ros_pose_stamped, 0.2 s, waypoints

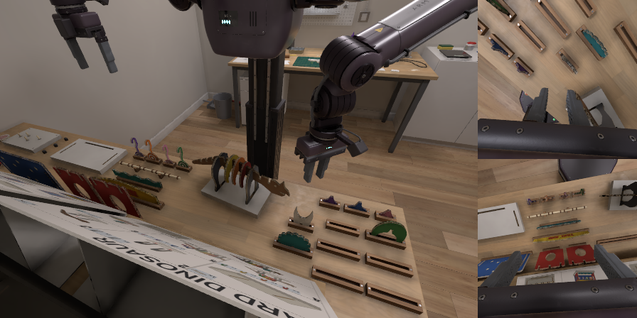R 412 -302 425, 0 0 -100, 0 100 0, 110. L 351 304 184, 0 -1 -100, 73 -69 0, 28. Base. Camera 798 323 586, -68 -36 -64, -43 90 -5
right_pose: {position: {x: 0.4125, y: -0.3023, z: 0.4248}, orientation: {x: 0.000, y: -1.000, z: -0.001, w: 0.001}}
right_gripper: {position: 0.1100}
left_pose: {position: {x: 0.3506, y: 0.3041, z: 0.1835}, orientation: {x: 0.918, y: 0.396, z: -0.001, w: 0.003}}
left_gripper: {position: 0.0276}
base: {forward: 0.0000, left: 0.0000, turn_left: 0.000}

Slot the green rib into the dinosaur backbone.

right_pose: {position: {x: 0.4125, y: -0.3026, z: 0.4247}, orientation: {x: 0.000, y: -1.000, z: 0.000, w: 0.000}}
left_pose: {position: {x: 0.3478, y: 0.3437, z: 0.1727}, orientation: {x: 0.887, y: 0.463, z: 0.000, w: 0.000}}
base: {forward: -0.0003, left: 0.0002, turn_left: 0.000}
